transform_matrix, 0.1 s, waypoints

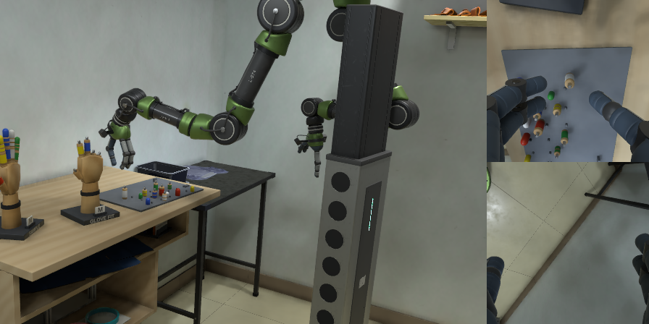R 208 -269 134, 33 -37 -87, 76 -43 48, 126, tips 0 -75 146, 12 74 147, -12 74 147. L 600 383 146, -1 -1 -100, 100 -1 -1, 42, tips 0 30 146, 12 -29 146, -12 -29 147. Base. Camera -730 1457 552, 58 -79 -22, -79 -60 7
right matrix: 0.552 0.764 0.334 0.208 0.823 -0.435 -0.366 -0.269 -0.135 0.477 -0.869 0.134; gripper: 0.126; thumb: 0.000 -0.075 0.146; index: 0.012 0.074 0.147; middle: -0.012 0.074 0.147
left matrix: 0.012 1.000 -0.012 0.600 1.000 -0.012 -0.006 0.383 -0.006 -0.012 -1.000 0.146; gripper: 0.042; thumb: 0.000 0.030 0.146; index: 0.012 -0.029 0.146; middle: -0.012 -0.029 0.147
base: 0.000 0.000 0.000

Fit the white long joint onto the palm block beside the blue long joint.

right matrix: 0.554 0.762 0.335 0.209 0.822 -0.438 -0.363 -0.270 -0.130 0.477 -0.870 0.134
left matrix: 0.064 0.998 0.004 0.606 0.998 -0.064 -0.002 0.353 -0.002 0.004 -1.000 0.095; gripper: 0.043; thumb: 0.000 0.031 0.146; middle: -0.012 -0.030 0.147
base: 0.001 0.000 0.000
